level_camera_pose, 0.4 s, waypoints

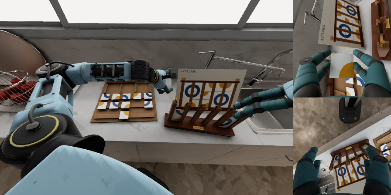R 306 225 117, 0 100 0, -85 0 52, 112, tips 19 -66 131, 19 66 131, -19 66 131, -19 -66 131. L 114 345 404, 62 63 46, -3 61 -79, 51, tips 18 33 131, 19 -34 131, -19 -35 131, -19 36 131. Base. Head 32 49. Camera 1532, 0 75 66, 100 0 0
R577556279500600500415500552112t500500500i500500500m500500500r500500500 L529586351562563546497561421051t500500500i500500500m500500500r500500500 B500500500 E500500

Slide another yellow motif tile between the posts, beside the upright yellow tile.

L551576330571520568502595469051m500515498r500484498
